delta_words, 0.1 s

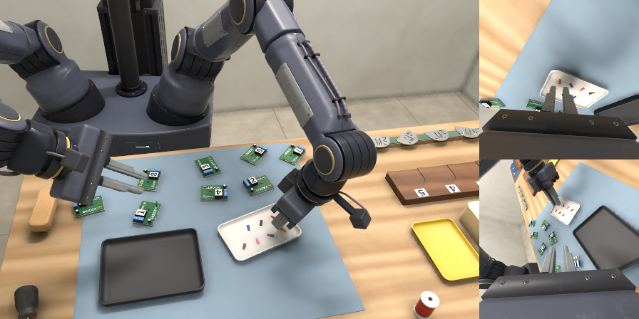R -151 494 491, 69 65 30, -20 58 -79, 13. L 101 603 513, -29 93 25, -65 0 -76, 13. Camera 636, 2 67 75, 100 -4 0

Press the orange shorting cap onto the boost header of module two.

R right 0 tipaway 0 L right 0 tipaway 0
